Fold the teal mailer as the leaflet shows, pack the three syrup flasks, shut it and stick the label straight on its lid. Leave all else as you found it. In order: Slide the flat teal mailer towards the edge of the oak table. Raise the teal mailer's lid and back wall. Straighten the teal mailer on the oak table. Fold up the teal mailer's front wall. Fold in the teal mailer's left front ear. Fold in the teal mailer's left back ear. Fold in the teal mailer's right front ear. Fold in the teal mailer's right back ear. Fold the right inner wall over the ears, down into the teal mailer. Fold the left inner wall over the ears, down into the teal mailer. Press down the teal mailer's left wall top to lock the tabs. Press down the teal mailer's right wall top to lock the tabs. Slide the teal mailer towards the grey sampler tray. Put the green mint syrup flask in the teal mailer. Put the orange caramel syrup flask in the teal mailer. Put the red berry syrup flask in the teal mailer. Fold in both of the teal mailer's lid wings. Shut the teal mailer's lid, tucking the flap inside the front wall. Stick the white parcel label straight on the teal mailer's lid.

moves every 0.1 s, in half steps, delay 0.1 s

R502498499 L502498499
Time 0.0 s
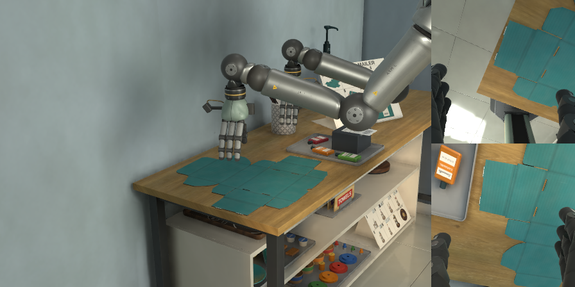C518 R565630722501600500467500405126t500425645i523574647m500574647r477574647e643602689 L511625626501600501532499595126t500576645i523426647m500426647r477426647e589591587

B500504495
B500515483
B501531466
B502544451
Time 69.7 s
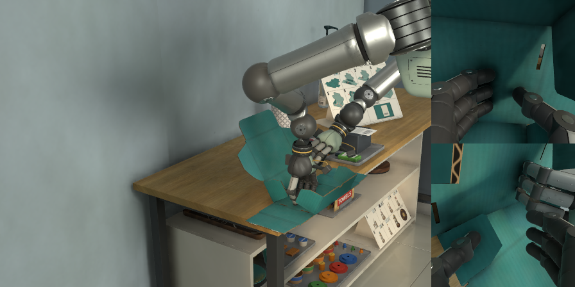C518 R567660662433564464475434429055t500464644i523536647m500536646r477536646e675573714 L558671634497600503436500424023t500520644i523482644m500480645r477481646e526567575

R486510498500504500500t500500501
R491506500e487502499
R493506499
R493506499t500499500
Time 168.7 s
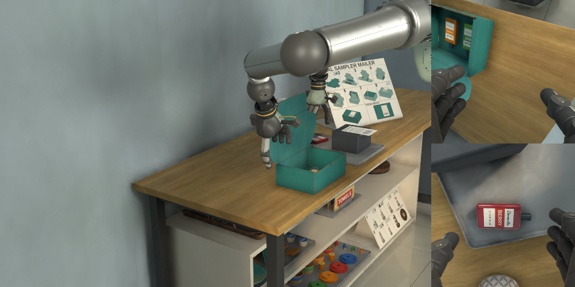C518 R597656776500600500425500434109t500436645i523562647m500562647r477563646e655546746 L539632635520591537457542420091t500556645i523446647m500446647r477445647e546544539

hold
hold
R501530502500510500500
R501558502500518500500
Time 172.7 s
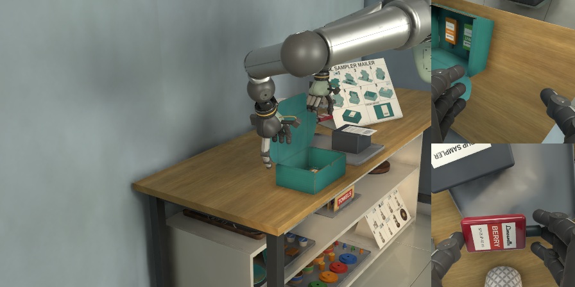C518 R601644767500600501422500437090t500444645i523543647m500552646r477542647e666538752 L539632635520591537457542420091t500556645i523446647m500446647r477445647e546544539

R549490389500482500500t500506500e548486516
R549496382500482500500e537490510
R543498378498482501500t500504501r500501500e518496505
R524498380498484501500m500494500
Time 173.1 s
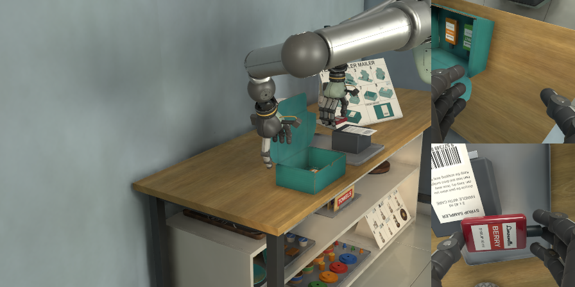C518 R611643742498600502431500428090t500445644i523543647m500552646r477541646e675535755 L539632635520591537457542420091t500556645i523446647m500446647r477445647e546545539

R502500385500488500500
R472502392500492500500t500503500
R449502394
R430502395499498498500e396514452
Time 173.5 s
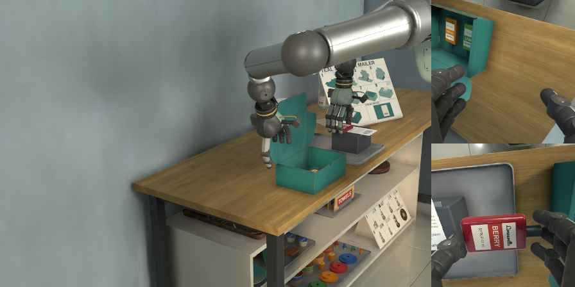C518 R603643715498600502436500423090t500444645i523543647m500552646r477542646e663538750 L539632635520591537457542420091t500556645i523446647m500446647r477445647e546544539

R423502399e394512442
R416500399i500501500e398512433
R417500401e403514425
R420502402e408512416
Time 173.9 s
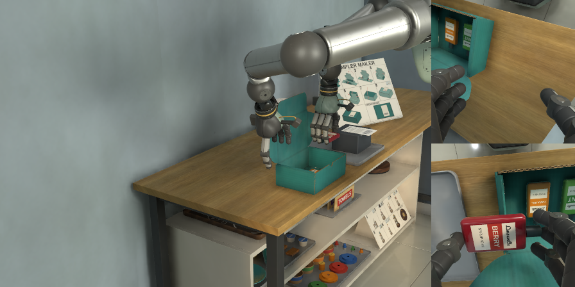C518 R587644696499600502436501423090t500444644i523544647m500552646r477542646e640541736 L539632635520591537457542420091t500556645i523446647m500446647r477445647e546544539

R423506405
R447528434
R470546461t500504501
R490534487498500501500
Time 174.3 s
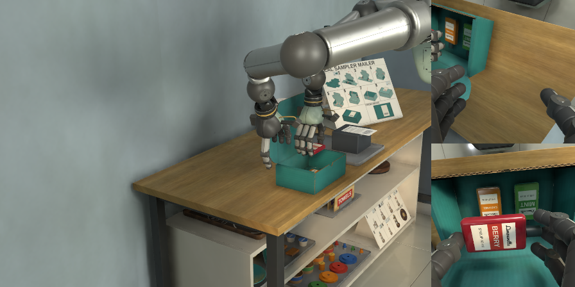C518 R574650680499600502436501423090t500444644i523544647m500552646r477542646e626546720 L539632634520591537457542420091t500556645i523446647m500446647r477445647e546545539

hold
hold
Rt500505500i500499500
R503504501
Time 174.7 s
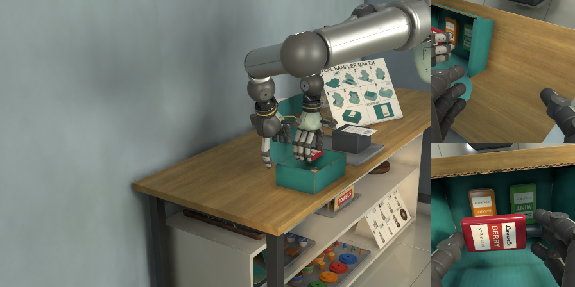C518 R573651680499600501436500423090t500444645i523544647m500552646r477542646e626547720 L539632635520591537457542420091t500556645i523446647m500446647r477445647e546545539

R506534504
R510562507500498500500m500493501
R510560507
R507546506498500501500t500504500
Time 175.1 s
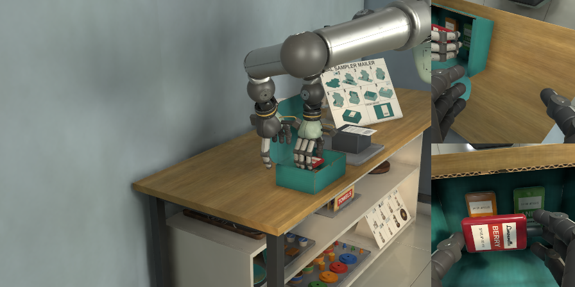C518 R575663681500600501437500423090t500445645i523543647m500553646r477542646e627554718 L539632635520591537457542420091t500556645i523446647m500446647r477445647e546545539

R503532503m500493500
R502522499
R502510499500500500500
Rt500504501
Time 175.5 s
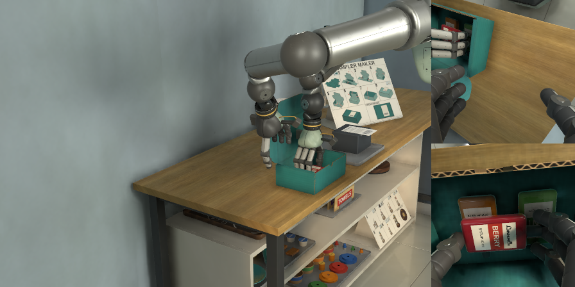C518 R574668682500600500437500423090t500444644i523543647m500552646r477542646e627557717 L539632635520591537457542420091t500556645i523446647m500446647r477445647e546545539

hold
R504498500i500501500
Rt500503500m500496500
Rt500501500i500501500m500499500
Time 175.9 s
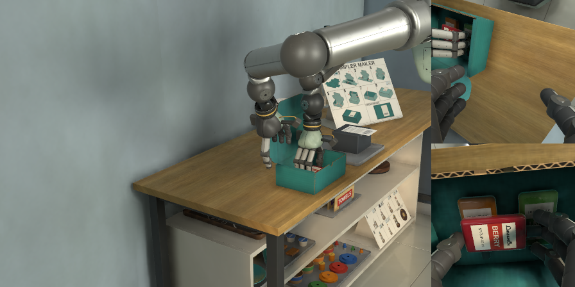C518 R575668682500600500436500423091t500444645i523544647m500552646r477542646e627557717 L539632635520591537457542420091t500556645i523446647m500446647r477445647e546545539

Rt500499500m500501500
Rr500501500
Rt500499500i500501500m500501500r500502500
Rt500499500i500502500m500501500
Rt500496499i500504500m500503500r500504500
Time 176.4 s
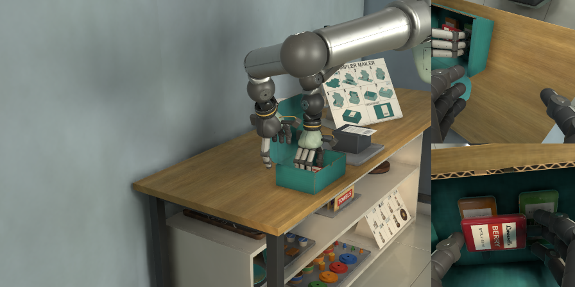C518 R575668682500600500437500423093t500443645i523545647m500554646r477543646e627557717 L539632635520591537457542420091t500556645i523446647m500446647r477445647e546545539

Rt500495500i500509500m500506500r500509500
Rt500493500i500513500m500508500r500515500
Rt500493500i500514500m500510500r500516500
Rt500494500i500511500r500512500
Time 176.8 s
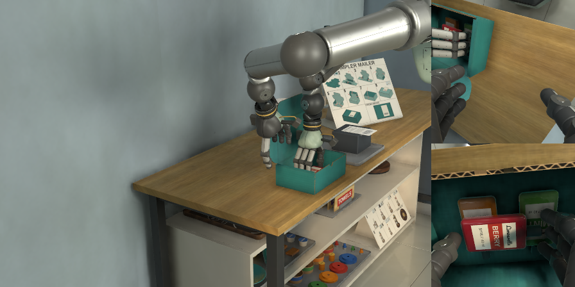C518 R575668681500600500437500423108t500436644i523557647m500562646r477557647e627557717 L539632635520591537457542420091t500556645i523446647m500446647r477445647e546545539

Rt500498501i500506500m500503501
Rm500499501
Rt500501500m500497500
Rt500501500
hold
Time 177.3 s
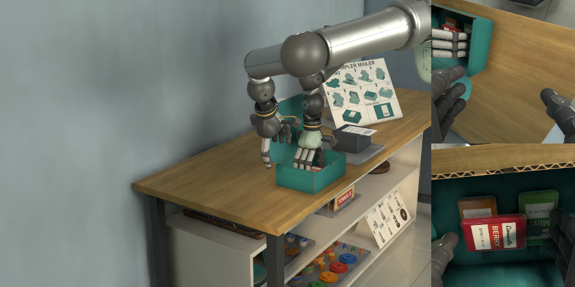C518 R575668681500600500437500423110t500435645i523563647m500563647r477563647e627557717 L539632635520591537457542420091t500556645i523446647m500446647r477445647e546545539

hold
R503488501
R503474501e495480502
R503452501
R503430501503500501500
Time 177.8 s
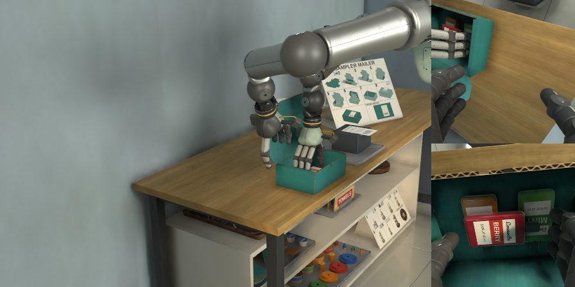C518 R575660682500600500437500423110t500435645i523563647m500563646r477563647e627553719 L539632635520591537457542420091t500556645i523446647m500446647r477445647e546545539

R502412499
R504408500501500502500
R504440500501500502500
R503478501
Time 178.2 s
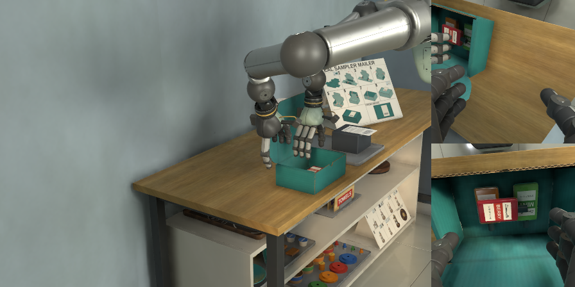C518 R575645682498600502437500423110t500435645i523563647m500563646r477563647e628544723 L539632635520591537457542420091t500556645i523446647m500446647r477445647e546545539

R502498499
hold
R507496506501494502500t500501500i500499500m500498500r500499500 L503496503501506502500t500499500i500501500m500501500r500502500
R529476531499462512500t500505500i500496500m500494500r500495500 L509486511508538514500t500495500i500505500m500505500r500505500
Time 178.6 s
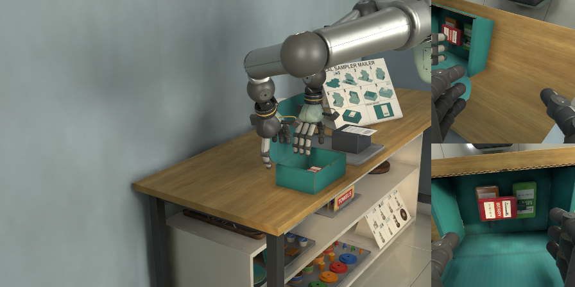C518 R575645682498600502438500422109t500435645i523562647m500562646r477563647e628544723 L539632635520591537455542421091t500556645i523446647m500446647r477446647e546545539

R550456559496428521500t500508500i500492500m500491500r500492500e581450593 L515474520518572525500t500492500i500508500m500508500r500508500
R563446573494412527500t500511500i500490500m500489500r500489500e610442605 L520468526520586531500t500489500i500511500m500511500r500510500
R565444572494408527500t500509500i500489500m500489500r500489500e625450596 L520470526520588531500t500491500i500511500m500511500r500512500e495498513
R558446568494410527500t500507500i500489500m500489500r500488500e631460580 L515470524520588531500t500493500i500512500m500512500r500512500e487490525
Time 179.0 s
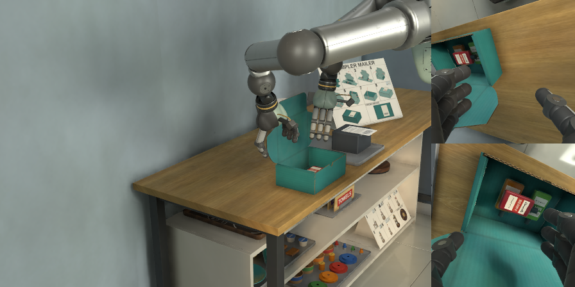C518 R586634696481598492495491401089t500445645i523552647m500551646r477552647e651532745 L542626640523590537412536468072t500547645i523457647m500457647r477456647e544544542

R556446567496410526500t500506500i500489500m500488500r500488500 L513472520520590531500t500494500i500512500m500512500r500512500e482484534
R555446570496410526500t500506500i500488500m500488500r500488500 L514472522520590531500t500494500i500512500m500512500r500512500
R550448570495414524500t500508500i500488500m500488500r500488500 L513472525519586529500t500493500i500506500m500506500r500510500
R526456569496428521500t500509500i500488500m500488500r500488500 L500472535518574525500t500491500i500505500m500505500r500505500
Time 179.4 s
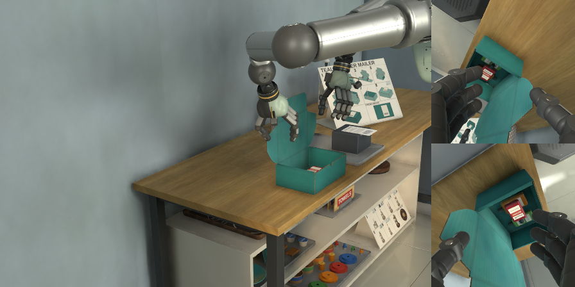C518 R598623711474593474559494420069t500451645i523539647m500538646r477538647e680525756 L545620645527590534408514536053t500540645i523469647m500469647r477470647e541541548

R494466566497446517500t500510500i500488500m500489500r500488500 L483478547513558520500t500489500i500504500m500504500r500504500
R456482559497468508500t500510500i500495500m500495500r500495500 L459488560507534512500t500498500i500502500m500502500r500502500
R431500546501488502500t500510500i500495500m500496500r500495500e438494488 L447500567502514505500t500492499i500507499m500507499r500507499
R436524519t500511500i500497500e435508487 L462522558t500498500i500501500m500501500r500501500
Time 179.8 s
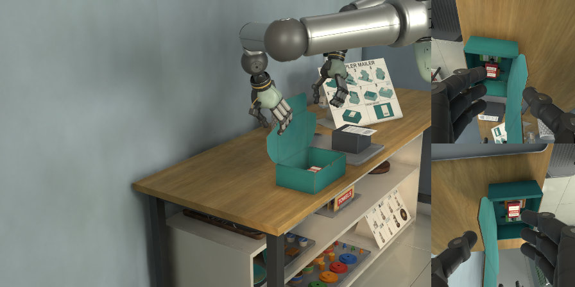C518 R590619723475590465579498438050t500461645i523530647m500529646r477529647e678523755 L538617658528591532421503561042t500533645i523473647m500473647r477474647e537540563

R460542498t500504500i500499500m500499500r500499500e446522487 L489542540t500495500
R482548484500500500500t500506499i500495499m500496500r500496499 L509548526t500493499i500502500m500502500r500502500
R488546479t500502500i500499500m500499500r500499500 L517546519t500499500i500499500m500499500r500499500e501520526
R491544480t500505500i500499500 L517544514t500499500e500518524
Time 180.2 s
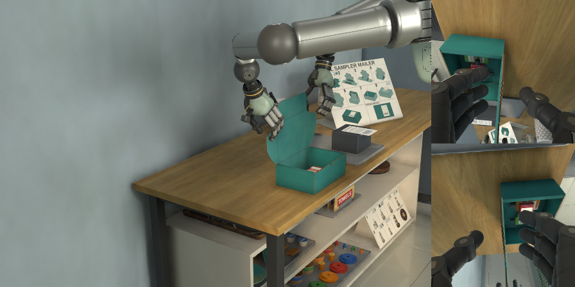C518 R583629721476591465579497439040t500468645i523526646m500526646r477525646e669528753 L537628665528591532421503561035t500528644i523475647m500475647r477476646e536544571

R492538486t500505499i500498500m500498500r500498500 L512538512
R496520491t500511498i500495499m500495499r500495499 L510522507
R498504496t500502500i500501500m500501500r500501500 L503506503
Ri500502500
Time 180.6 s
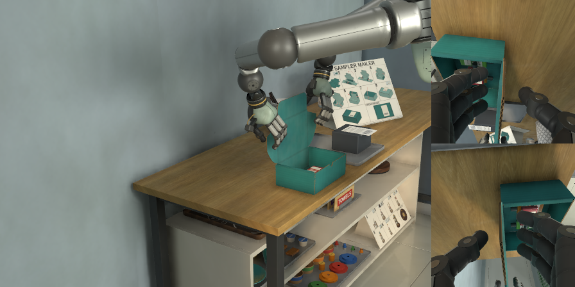C518 R582634720476591465579498438031t500475644i523524646m500523646r477523646e666532752 L539633667527591532421502561037t500528645i523473647m500474647r477474647e536546573

hold
hold
hold
hold
L498500501
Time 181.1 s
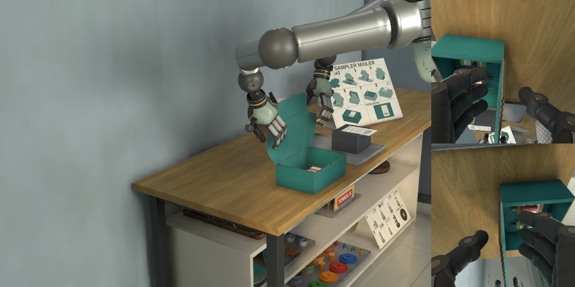C518 R582634719476591466579498438036t500473645i523526646m500526646r477526646e666532752 L539633667527591532421502561037t500528645i523473647m500473647r477474647e536546573

hold
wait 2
Rt500503500i500498500m500498500r500497500 Lt500498500i500503500m500503500r500503500
Rt500505500i500495500m500496500r500495500 Lt500496500i500505500m500505500r500505500
Rm500496500 Lt500496500i500505500m500505500
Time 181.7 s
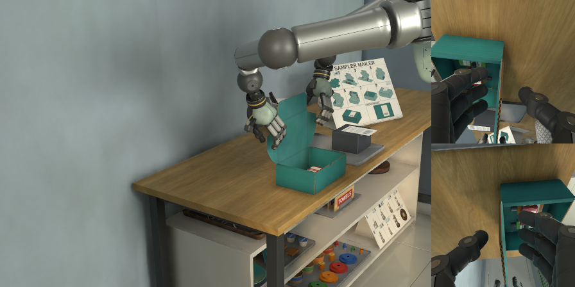C518 R582634719476591466579498438035t500473645i523526646m500526646r477525646e666532752 L538633667527591532421502561035t500528645i523475647m500475647r477475646e536546574

Rt500505500i500495500m500496500r500495500 Lt500496500i500505500m500505500r500505500
Rt500505500i500495500m500496500r500495500 Lt500496500i500505500m500505500r500505500
Rt500505500i500495500m500496500r500495500 Lt500496500i500505500m500505500r500505500
Rt500505500i500495500m500496500r500495500 Lt500496500i500505500m500505500r500505500
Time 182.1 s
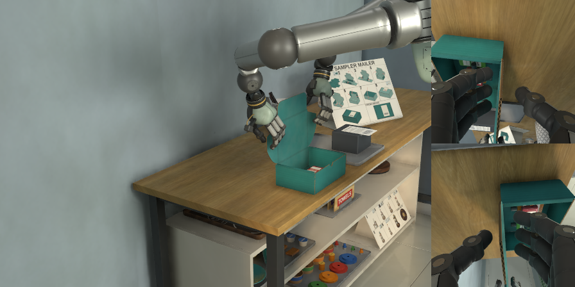C518 R582634719476591466579498438024t500479645i523520646m500521646r477519647e666532752 L538633667527591532421502561024t500523645i523481647m500481647r477481647e536546574

Rt500505500i500495500m500496500r500495500 Lt500496500i500505500m500505500r500505500
Rt500505500i500495500m500496500r500495500 Lt500496500i500505500m500505500r500505500
Rt500505500i500495500m500496500r500495500 Lt500496500i500505500m500505500r500505500
Rt500505500i500495500m500496500r500495500 Lt500496500i500505500m500505500r500505500
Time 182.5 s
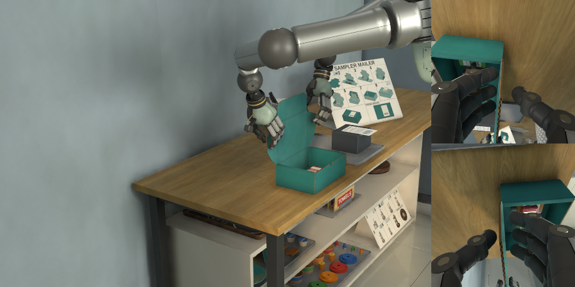C518 R582634719476591466579498438014t500484645i523514647m500516646r477514647e666532752 L538633667527591532421502561015t500519645i523486647m500486647r477487647e536546574

Rt500505500i500495500m500496500r500495500 Lt500496500i500505500m500505500r500505500
Rt500505500i500495500m500496500r500495500 Lt500496500i500505500m500505500r500505500
Rt500505500i500495500m500496500r500495500 Lt500496501i500505500m500506500r500500499
Rt500501500i500495500m500496500r500495500 Lt500496501i500505500m500505500r500499500
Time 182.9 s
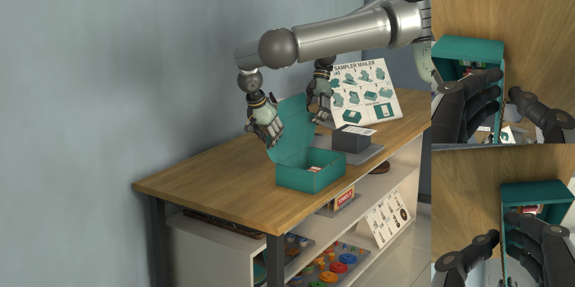C518 R582634720476591466579498438004t500489645i523509647m500511646r477508647e666532752 L538633667527591532421502561004t500514645i523492647m500492647r477491647e536546574

Rt500499500i500500499m500495500 Lt500495501m500501500
Ri500500499m500495500r500500499 Lt500494499m500500499r500499500
Rm500495500 Lt500496498i500502499m500503498r500502499
Rt500508497i500496499m500498499r500495498 Lt500489495i500507497m500509497r500506498
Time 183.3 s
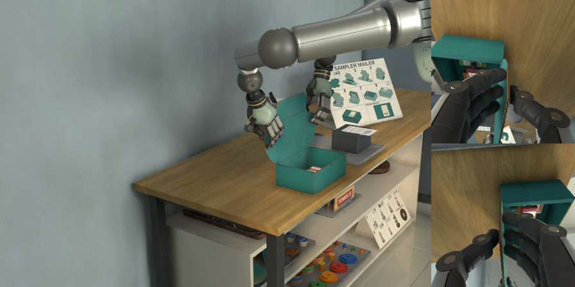C518 R582634719476591466579498438001t500488645i523508646m500507647r477506647e666532752 L538633667527591532421502561001t500511646i523494647m500493647r477490647e536546574

Rt500516493i500491497m500495497r500491497 Lt500482490i500511494m500513495r500510496
Rt500522488i500488495m500491495r500487495 Lt500479488i500513493m500514494r500510495
Rt500521488i500488495m500490495 Lm500514494r500510496
Rr500487494 Li500512495
